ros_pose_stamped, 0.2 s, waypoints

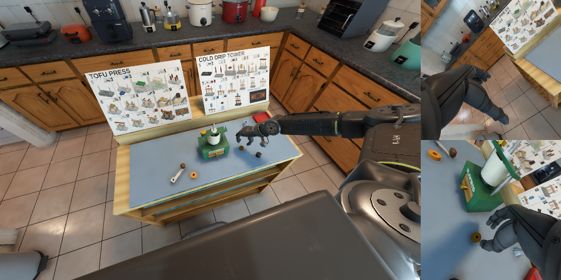R 471 -308 860, 0 -2 -100, 74 67 -1, 33, tips 13 17 104, 20 63 106, 6 62 105, -8 34 55, -18 32 49. L 325 488 1186, 0 0 -100, -100 0 0, 81, tips 13 10 103, 18 -89 104, 3 -89 105, -11 -90 102, -24 -88 86. Base. Head -17 54. Camera 121 -21 1464, 56 -17 -81, -29 -96 0
right_pose: {position: {x: 0.4707, y: -0.3080, z: 0.8600}, orientation: {x: 0.406, y: 0.914, z: -0.008, w: 0.002}}
right_gripper: {position: 0.0333}
right_thumb: {thumb_x: 0.0125, thumb_y: 0.0166, thumb_z: 0.1044}
right_index: {index_x: 0.0203, index_y: 0.0625, index_z: 0.1055}
right_middle: {middle_x: 0.0056, middle_y: 0.0624, middle_z: 0.1053}
right_ring: {ring_x: -0.0085, ring_y: 0.0342, ring_z: 0.0548}
right_little: {little_x: -0.0177, little_y: 0.0320, little_z: 0.0489}
left_pose: {position: {x: 0.3252, y: 0.4878, z: 1.1863}, orientation: {x: 0.707, y: -0.707, z: 0.000, w: 0.001}}
left_gripper: {position: 0.0806}
left_thumb: {thumb_x: 0.0126, thumb_y: 0.0103, thumb_z: 0.1033}
left_index: {index_x: 0.0178, index_y: -0.0890, index_z: 0.1043}
left_middle: {middle_x: 0.0034, middle_y: -0.0895, middle_z: 0.1053}
left_ring: {ring_x: -0.0106, ring_y: -0.0901, ring_z: 0.1021}
left_little: {little_x: -0.0237, little_y: -0.0878, little_z: 0.0858}
base: {forward: 0.0000, left: 0.0000, turn_left: 0.000}
head: {pan: -0.299, tilt: 0.949}

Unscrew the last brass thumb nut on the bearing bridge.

right_pose: {position: {x: 0.4710, y: -0.3067, z: 0.9553}, orientation: {x: 0.673, y: 0.740, z: -0.003, w: 0.000}}
right_gripper: {position: 0.0334}
right_thumb: {thumb_x: 0.0121, thumb_y: 0.0154, thumb_z: 0.1045}
right_index: {index_x: 0.0202, index_y: 0.0626, index_z: 0.1055}
right_middle: {middle_x: 0.0057, middle_y: 0.0625, middle_z: 0.1052}
right_ring: {ring_x: -0.0085, ring_y: 0.0343, ring_z: 0.0552}
right_little: {little_x: -0.0176, little_y: 0.0322, little_z: 0.0494}
left_pose: {position: {x: 0.3253, y: 0.4881, z: 1.1862}, orientation: {x: 0.707, y: -0.707, z: 0.000, w: 0.000}}
base: {forward: 0.0002, left: -0.0002, turn_left: 0.000}
head: {pan: -0.295, tilt: 0.948}
